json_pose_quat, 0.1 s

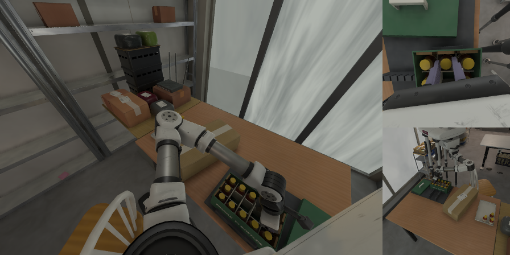R 257 -349 96, -29 -22 -93, -60 80 0, 28. Base. Head -21 41. Camera 249 -29 669, 70 -26 -66, -35 -94 0
{"arm": {"position": [0.257, -0.349, 0.096], "rotation": [0.176, 0.309, -0.933, 0.058], "gripper": 0.028}, "base": [0.000, 0.000, 0.000], "head": [-0.359, 0.722]}

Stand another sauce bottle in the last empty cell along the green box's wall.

{"arm": {"rotation": [0.177, 0.310, -0.933, 0.057], "gripper": 0.039}, "head": [-0.356, 0.722]}
